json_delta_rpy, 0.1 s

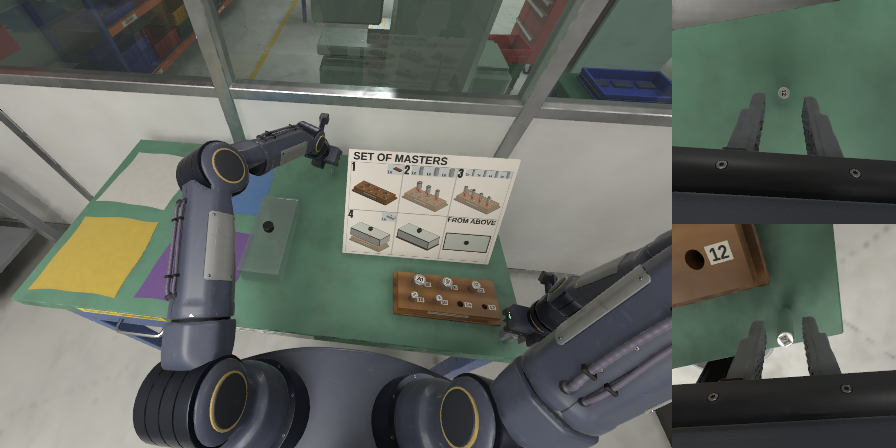R 251 -390 893, -1 0 -100, -18 -98 0, 31. L 765 89 937, 55 -18 -82, -31 -95 0, 32. Base. Head 5 54. Camera 46 5 1579, 58 5 -81, 9 -100 0

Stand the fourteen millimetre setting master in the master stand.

{"right": {"position": {"x": 0.0, "y": -0.3, "z": -0.3}, "grip": 0.02}}
